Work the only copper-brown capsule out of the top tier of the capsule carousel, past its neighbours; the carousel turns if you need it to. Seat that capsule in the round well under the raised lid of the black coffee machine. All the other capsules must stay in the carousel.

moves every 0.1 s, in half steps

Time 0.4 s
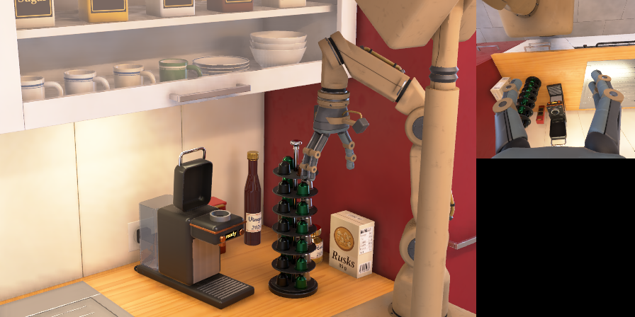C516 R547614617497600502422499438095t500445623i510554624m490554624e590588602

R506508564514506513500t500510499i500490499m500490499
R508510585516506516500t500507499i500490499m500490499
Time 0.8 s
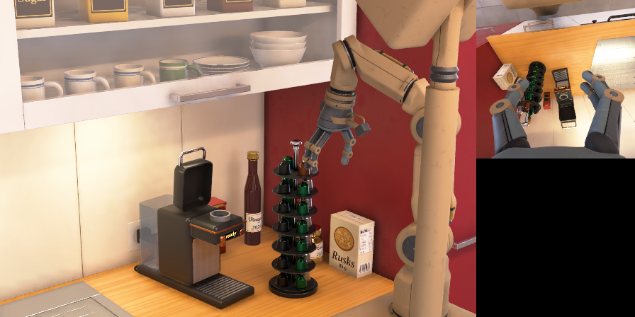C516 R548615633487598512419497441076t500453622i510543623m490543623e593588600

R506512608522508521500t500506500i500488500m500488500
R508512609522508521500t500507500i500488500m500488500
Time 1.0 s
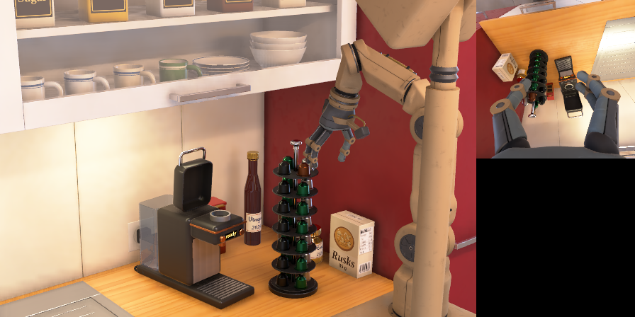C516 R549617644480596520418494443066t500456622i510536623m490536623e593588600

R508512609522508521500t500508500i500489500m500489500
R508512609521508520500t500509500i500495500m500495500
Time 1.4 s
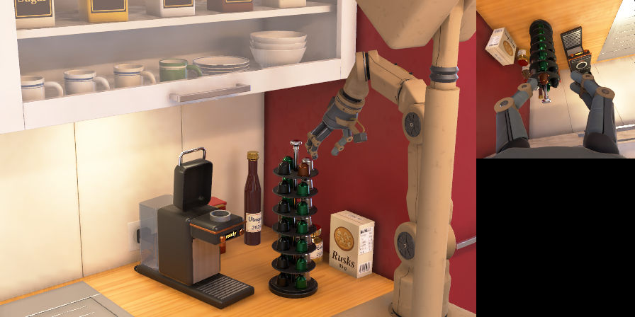C516 R550620671465587535416488447046t500467622i510527623m490527623e591588604

R500520602517506517500t500502500i500496500m500496500
R494524589515506514500t500511498i500489498m500489498
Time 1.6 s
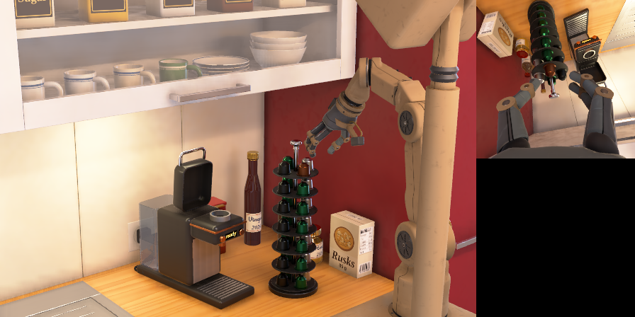C516 R549622681461583540416486448041t500470622i510525623m490525623e589588609

R489524568512504511500t500501500i500499500m500499500
R487522548508502509500t500510498i500495499m500495499
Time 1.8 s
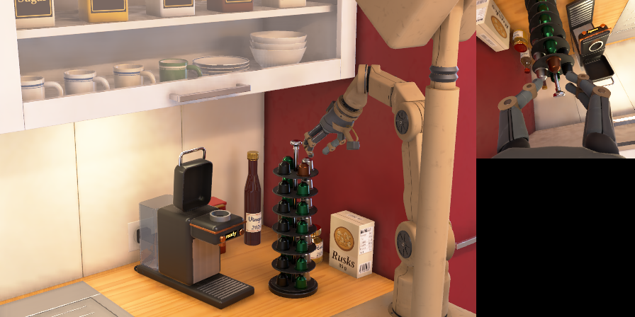C516 R548624686459580543416485448032t500474622i510521622m490521622e588589613

R487518531506502505500t500499501i500505501m500505501
R491512518
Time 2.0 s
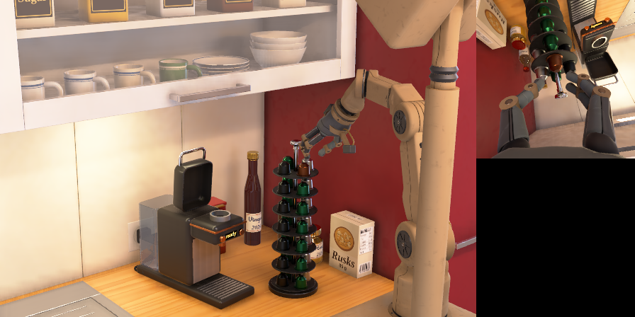C516 R547626690457578545416484449032t500476622i510522623m490522623e588590615

R495508511
hold
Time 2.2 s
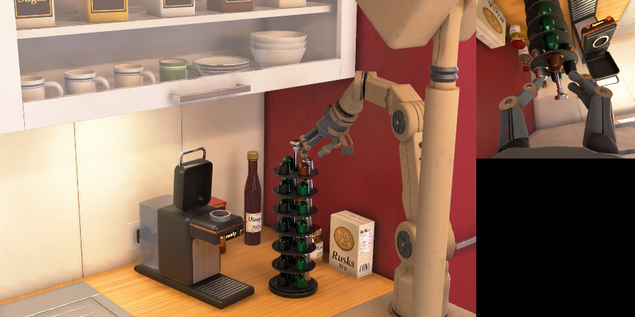C516 R546627691457578546416484449037t500474622i510525623m490525623e587590615

R499502503
hold
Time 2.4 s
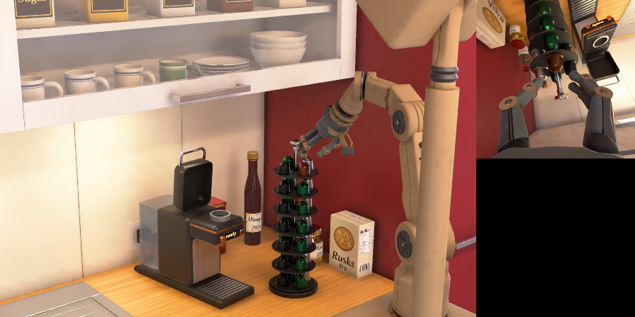C516 R546627691457578546416484449037t500474623i510525623m490525623e587590615

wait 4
R502502503
R502502506
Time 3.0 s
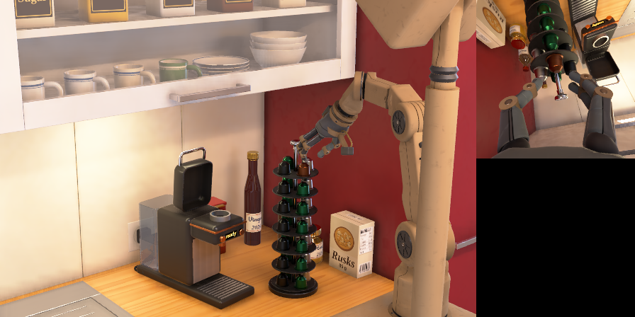C516 R546627691457578546416484449037t500474623i510525623m490525623e587590615

R501500504
hold
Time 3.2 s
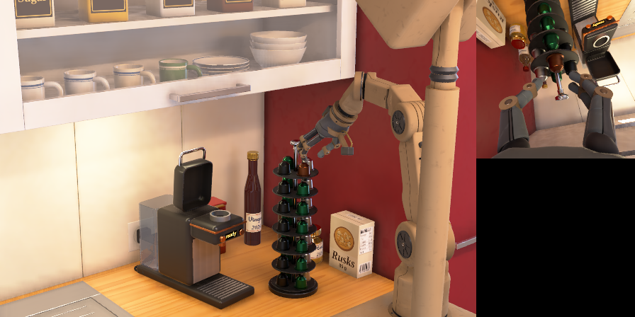C516 R546627691457578546416484449037t500474623i510525623m490525623e587590616

hold
R498506504
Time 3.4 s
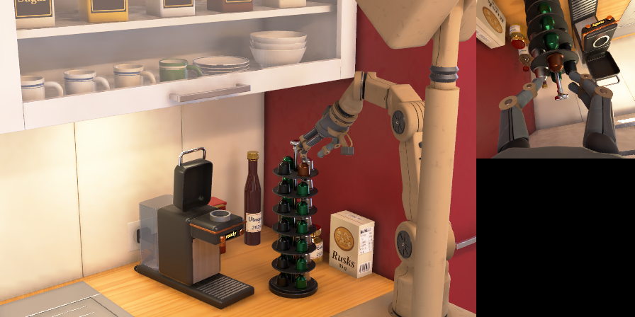C516 R546627691457578546416484449037t500474623i510525623m490525623e587590616

R495514506501500502500
R489524512
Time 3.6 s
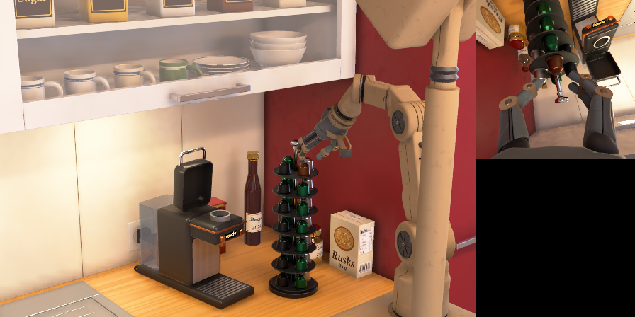C516 R545629692457578546416484449037t500474623i510525623m490525623e587590616

R486528515
R487526516
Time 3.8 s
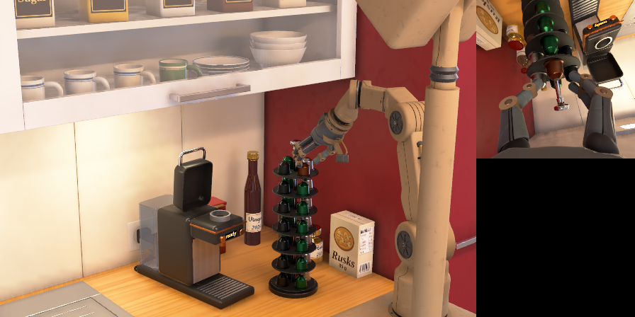C516 R543633693457578546416484449037t500474623i510525623m490525623e586590617

R490520514t500503500i500497500m500497500
R496510508t500506500i500495500m500495500
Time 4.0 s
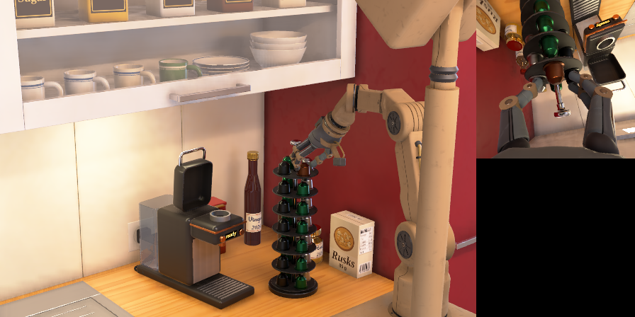C516 R542634695457578546416484449035t500475623i510524623m490524623e585591619

R498504504i500495500m500495500
R499502503t500506500i500495500m500495500
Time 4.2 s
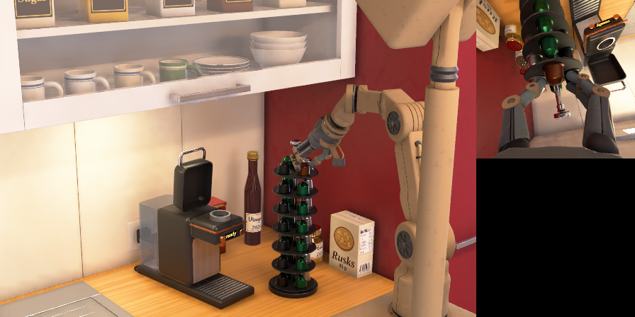C516 R542635695457578546416484449028t500479623i510521623m490521623e585591619

Rt500505500i500495500m500495500
Rt500503499i500498499m500498499
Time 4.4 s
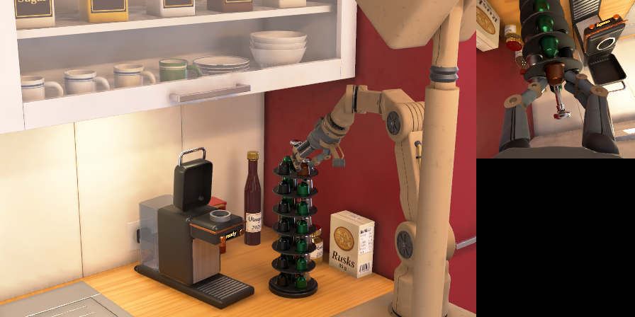C516 R542635695457578546416484449024t500481623i510519623m490519623e585591619

Rt500506498i500495499m500495499
Rt500509497i500493498m500493498
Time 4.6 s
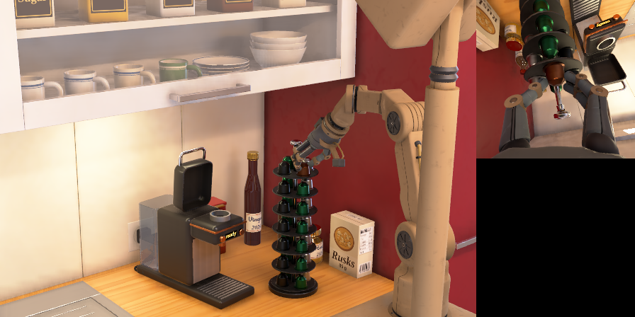C516 R542635695457578546416484449020t500483622i510519623m490516623e585591619

Rt500509497i500492498
Ri500491498
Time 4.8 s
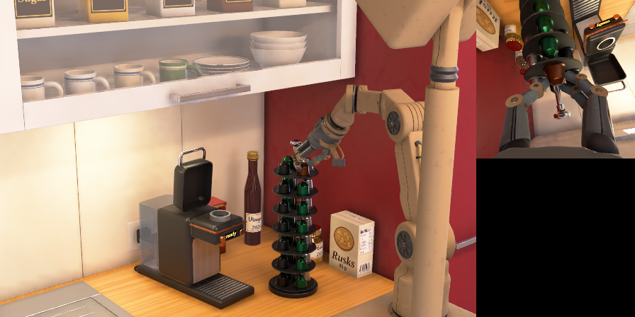C516 R542635695457578546416484449017t500485621i510519623m490512622e585591619

Ri500490497m500497499
Rt500507498
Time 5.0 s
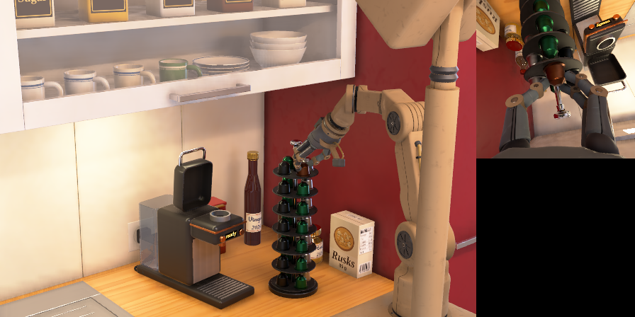C516 R542635695457578546416484449016t500485621i510519623m490512621e585591619

Ri500489497
hold
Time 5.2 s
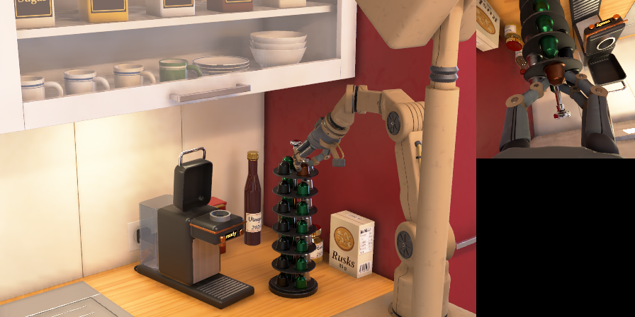C516 R542635695457578546416484449016t500485622i510519623m490511621e585591619

hold
R503492501
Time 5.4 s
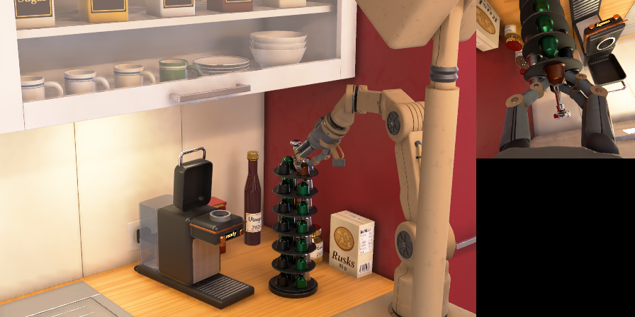C516 R542635695457578546416484449016t500484622i510518623m490511621e585591619

R505482497
R512478479
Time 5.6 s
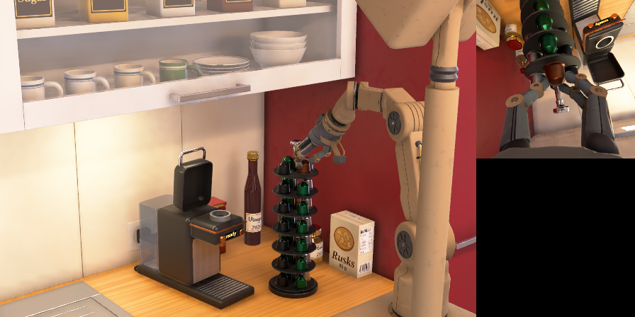C516 R543632694457578546416484449016t500484622i510518623m490511621e586591618

R511476463
R473484465
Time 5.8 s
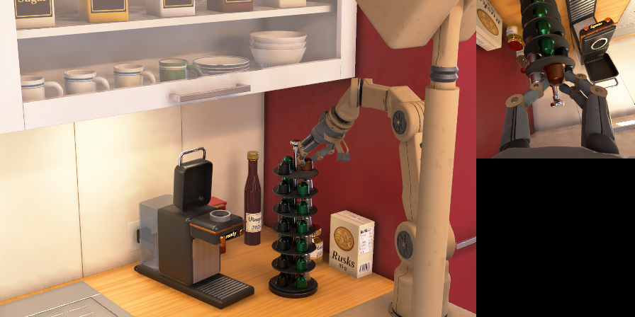C516 R543629689457577546416484449016t500484622i510518623m490511621e587590614

R431494475500498500500
R407508489
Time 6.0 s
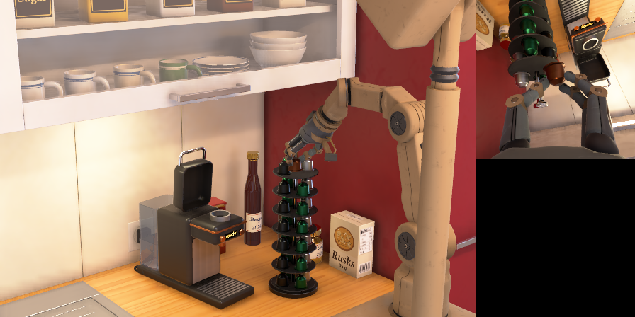C516 R534629686457577546416484448016t500484622i510518623m490511621e585590614

R398520500498498501500
R399530509
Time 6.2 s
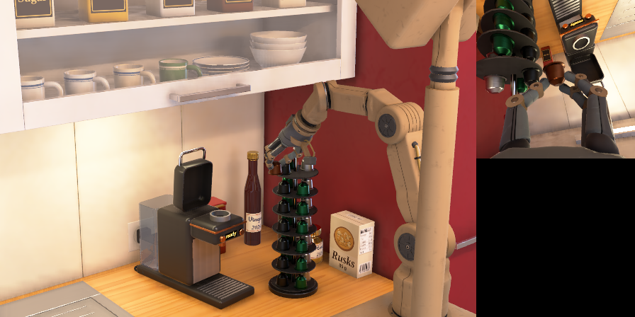C516 R522632686457578546416484448016t500484622i510518623m490511621e581591617

R405540515
R409548519499496503500
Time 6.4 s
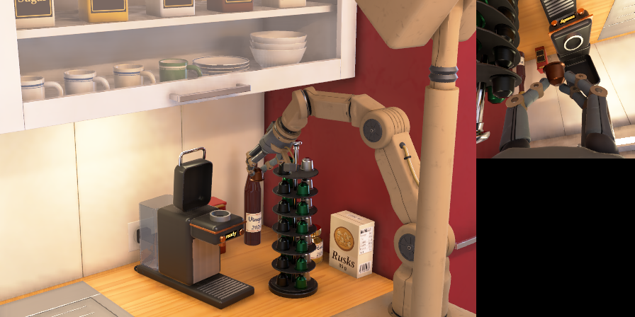C516 R512637688457578545416484448016t500484622i510518623m490511621e574595622

R412552520
R425552518
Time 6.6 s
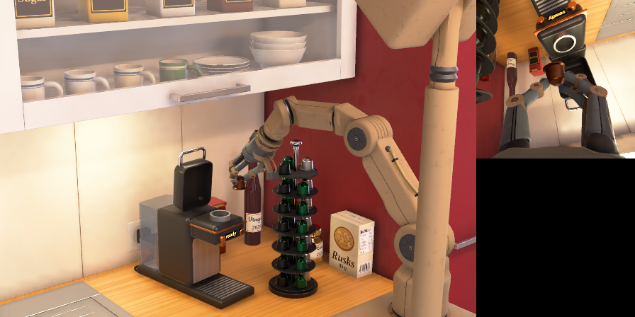C516 R503643690456578545417484447016t500484622i510518623m490511621e567600626

R440550515
R459542511
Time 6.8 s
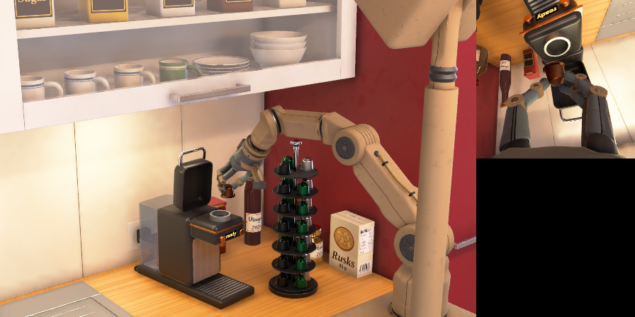C516 R497648691456578545417484447016t500484622i510518623m490511621e562605629

R473536507
R483528504
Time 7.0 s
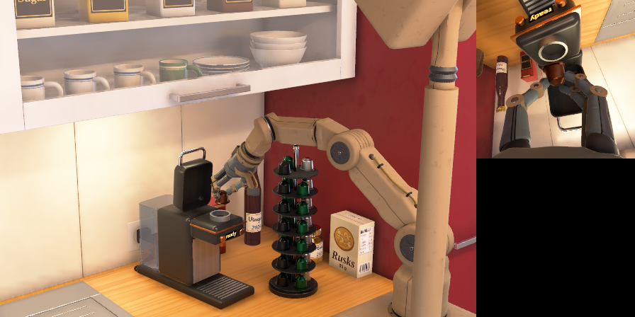C516 R494652691456578545417484447016t500484622i510518623m490511621e559608631

R491520504
R495512503
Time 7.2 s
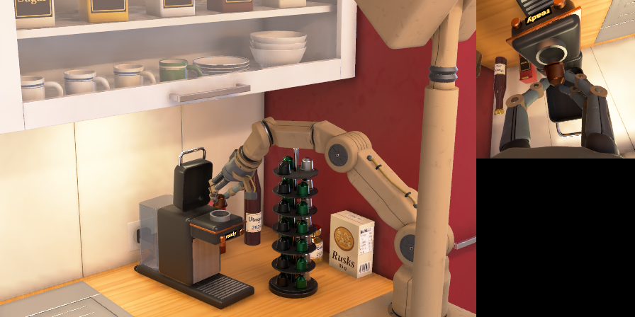C516 R493653692456578545417483447016t500484622i510518623m490511621e558609631

hold
R501502502
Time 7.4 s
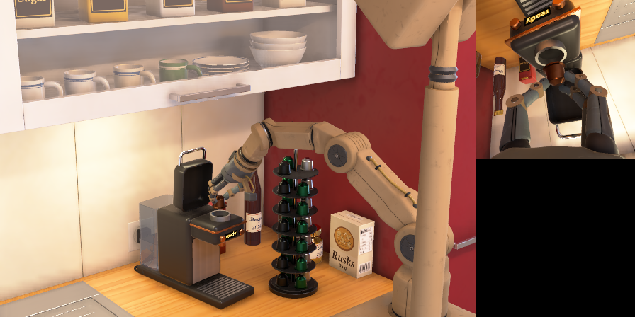C516 R493654692455577545417483447016t500484622i510518623m490511621e558610631

hold
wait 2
R504508502
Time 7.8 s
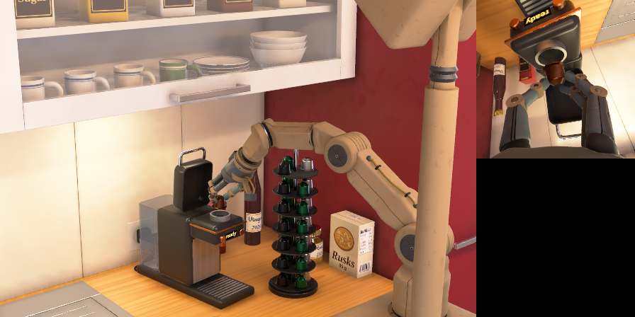C516 R493654692455577545417483447016t500484622i510518623m490511621e558610631

R504514502499500498500
R504520502
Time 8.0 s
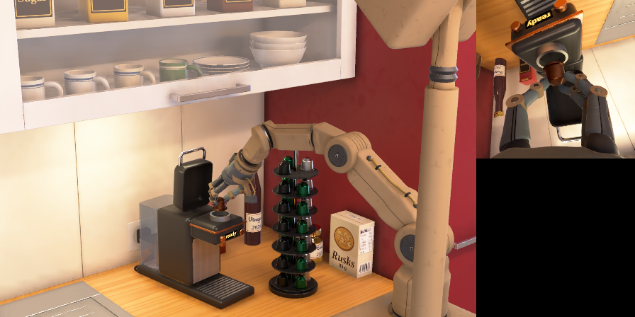C516 R493655692456578545417483447016t500484622i510518623m490511621e558610631

R503524501
R503522501
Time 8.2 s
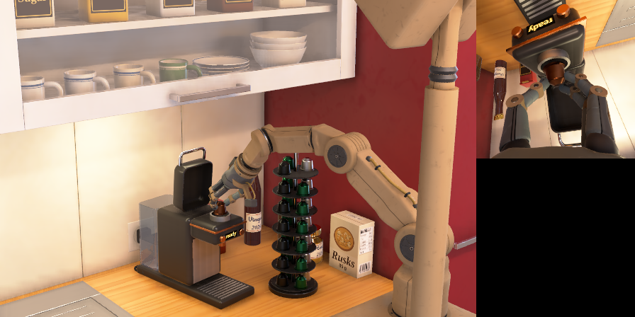C516 R493658692456578545417484447016t500484622i510518623m490511621e558610631

R503516501t500506498i500492497
R501510502t500502499i500497499m500499500
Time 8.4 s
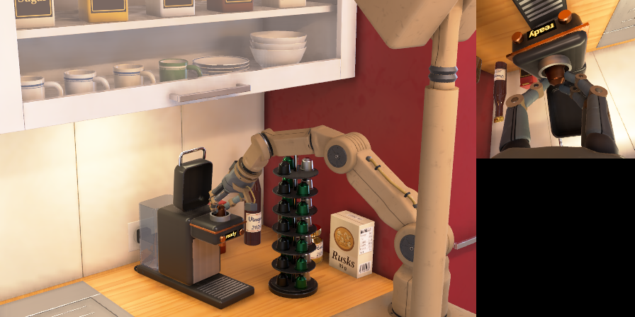C516 R493660692456578545417484447016t500484622i510518623m490511621e558610631

R501506502t500499500i500501500m500501500
Rt500499500i500501500m500502500
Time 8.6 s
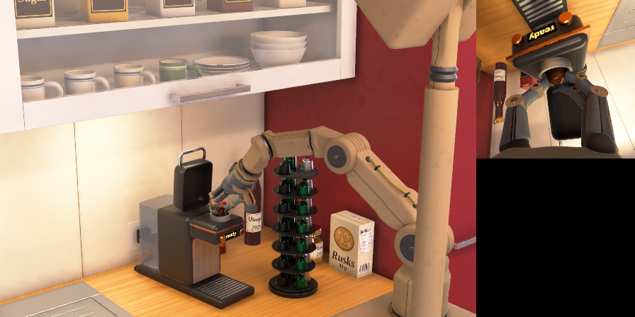C516 R493661692456578545417484447017t500484622i510519623m490511621e558610632

Rt500498500i500502500m500503500
Rt500497500i500502500m500503500
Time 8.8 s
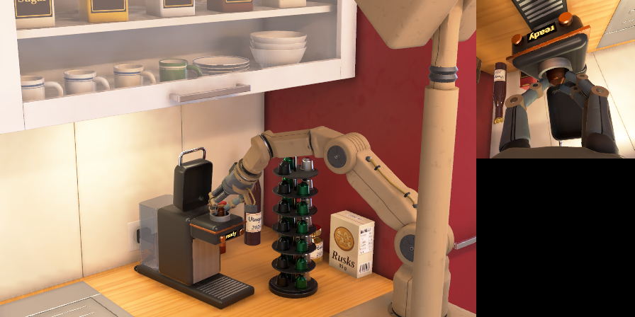C516 R493661692456578545417484447019t500483622i510520623m490513621e558610631

Rt500493500i500505500m500506501
Rt500492500i500505500m500507501
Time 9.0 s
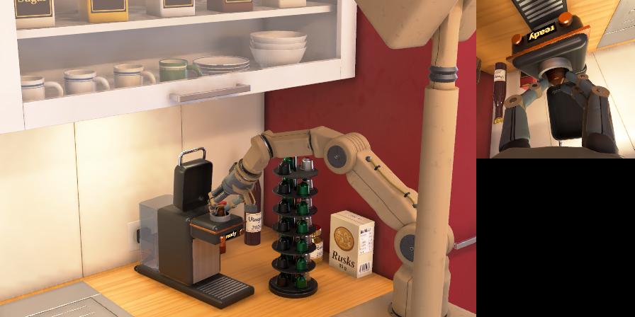C516 R493661692456578545417484447021t500483621i510521623m490515621e558610631

Rt500494501i500503500m500504501
Rt500490501i500504500m500507501
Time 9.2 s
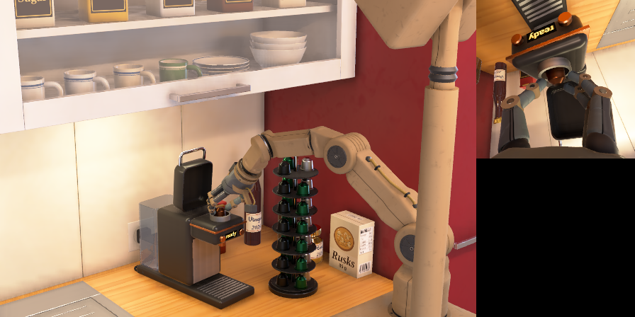C516 R493661692456578545417484447027t500480621i510524623m490518622e558610631

R502502503t500490501i500501500
Rt500492501m500505501
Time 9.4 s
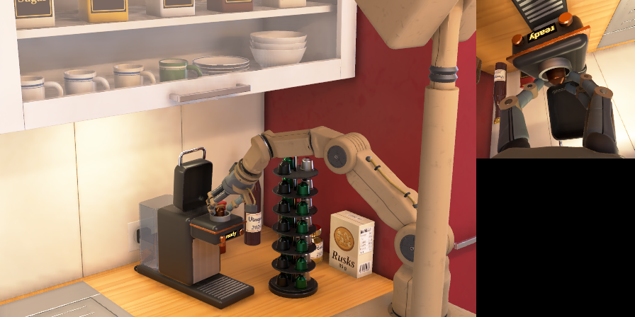C516 R493661692456578545417484447033t500475622i510525623m490521623e558610632

Rt500498500i500501500m500504500
R502492499t500496500i500506500m500508500
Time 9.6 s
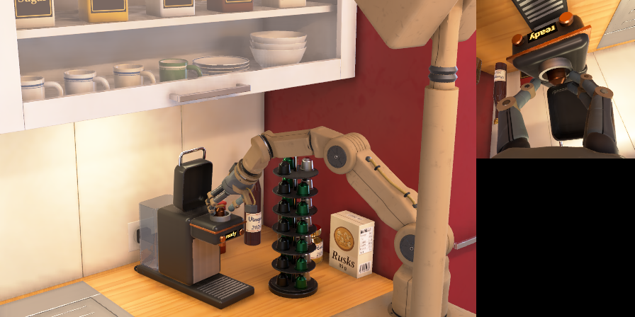C516 R493661692456578545417484447040t500471622i510526623m490524623e558610632

R505484497t500492500i500511500m500513500
R511470488t500492500
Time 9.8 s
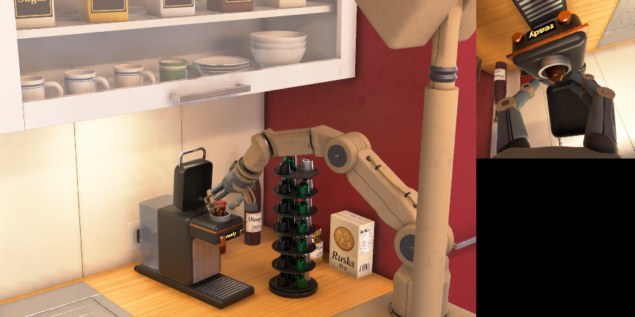C516 R493659691456578545417484447048t500468622i510530623m490530623e558609631

R517456479m500507500
R528448463
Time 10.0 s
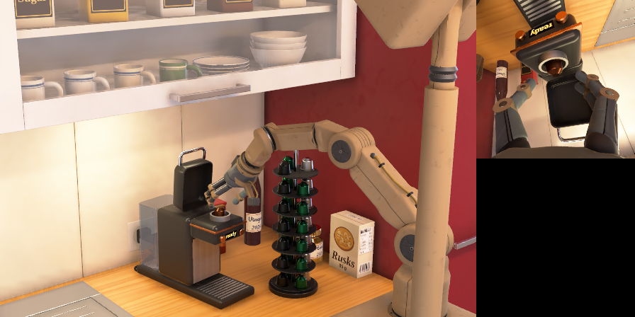C516 R495655689456578545417484447058t500463622i510535623m490536623e560606629

R537446448
R537452448
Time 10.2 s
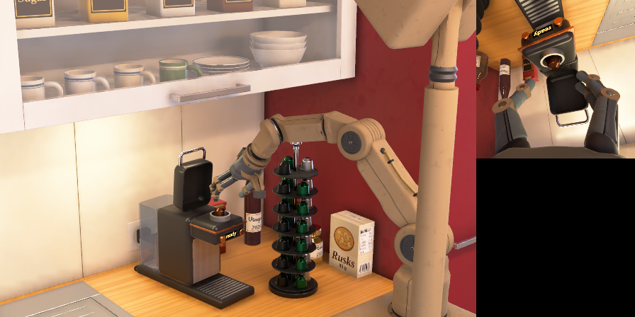C516 R499648683456578545417484447059t500463622i510536623m490536623e565600624

R529462458
R519476475
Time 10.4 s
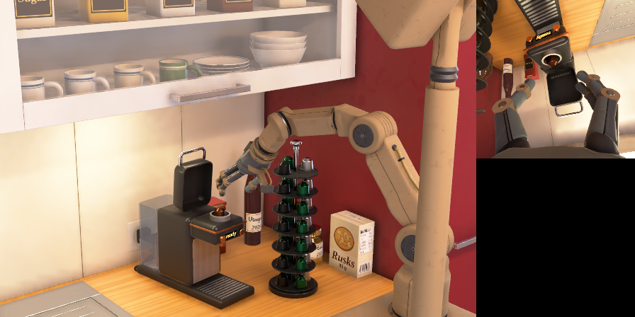C516 R502644678456578545417484447059t500463622i510536623m490536623e569596620

R511488488
R505496497
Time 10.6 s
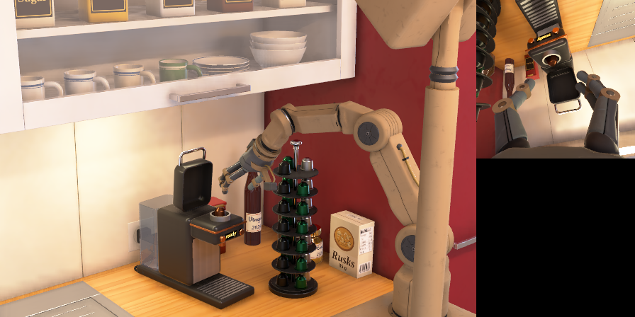C516 R503642676456578545417484447059t500463622i510536623m490536623e570595618

hold
R501500502
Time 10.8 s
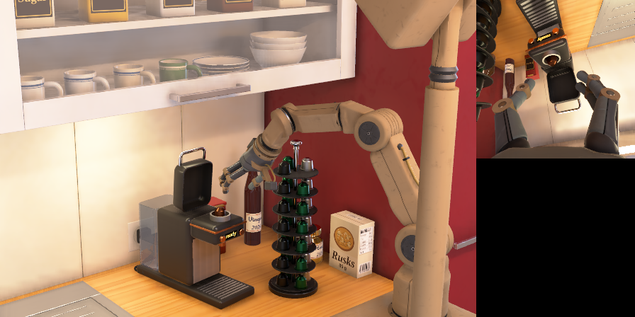C516 R503642676456578545417484447059t500463622i510536623m490536623e570595618

hold
hold
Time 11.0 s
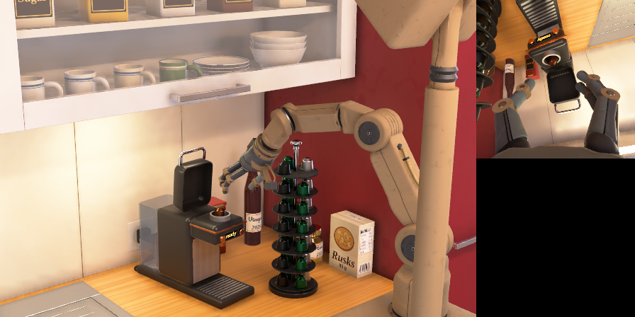C516 R503642676456578545417484447059t500463622i510536623m490536623e570595618

hold
hold
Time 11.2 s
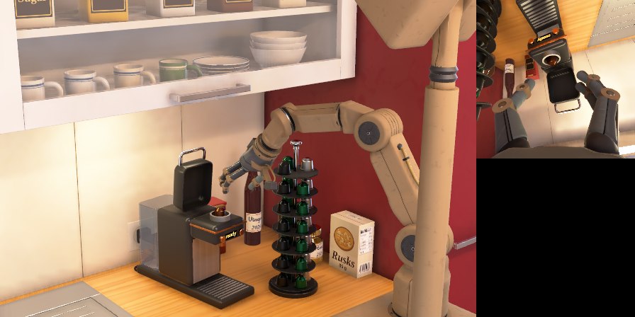C516 R503642676456578545417484447059t500463622i510536623m490536623e570595618

hold
hold
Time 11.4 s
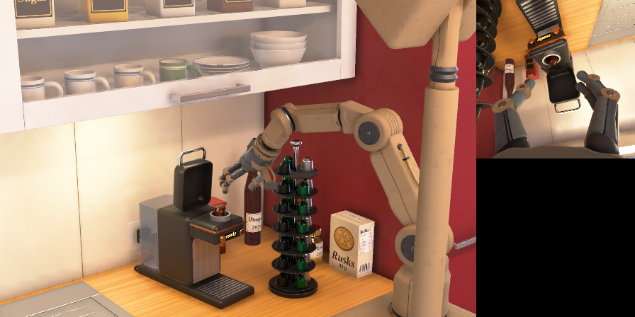C516 R503642676456578545417484447059t500463622i510536623m490536623e570595618

done
